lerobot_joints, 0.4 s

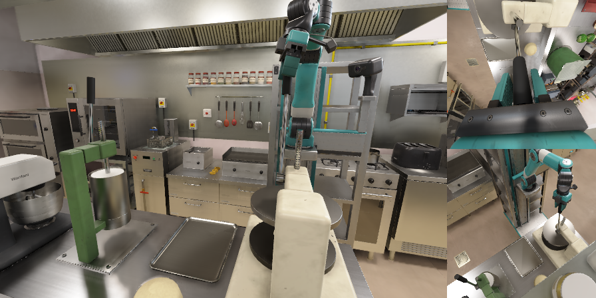R joints -2 14 72 43 76 -145, 684 -169 654, 26 -15 -95, 94 26 21, 35. Torso joints 942. Camera 1373 -151 592, -93 -29 -24, -29 96 0
{"j1.pos": -1.6, "j2.pos": 13.6, "j3.pos": 71.7, "j4.pos": 42.6, "j5.pos": 76.3, "j6.pos": -145.3, "grip.pos": 37, "t1.pos": 941.5}

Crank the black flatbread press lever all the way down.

{"j1.pos": -7.1, "j2.pos": 4.4, "j3.pos": 87.3, "j4.pos": 49.0, "j5.pos": 62.7, "j6.pos": -133.6, "grip.pos": 37, "t1.pos": 941.5}
